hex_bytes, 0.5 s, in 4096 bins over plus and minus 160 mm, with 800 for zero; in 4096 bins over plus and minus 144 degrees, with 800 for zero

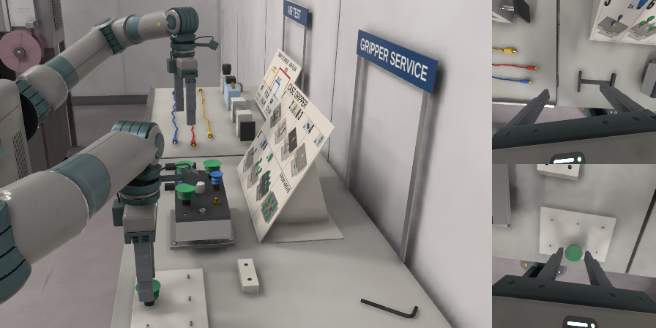R -167 531 742, 0 100 0, 13 0 -99, 54. L -170 422 1403, -1 100 0, 34 0 -94, 127. Base. Camera 584, 0 38 92, 100 -1 0

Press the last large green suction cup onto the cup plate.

8037FF8137FF7FD800E4080080080080080080001F800800800
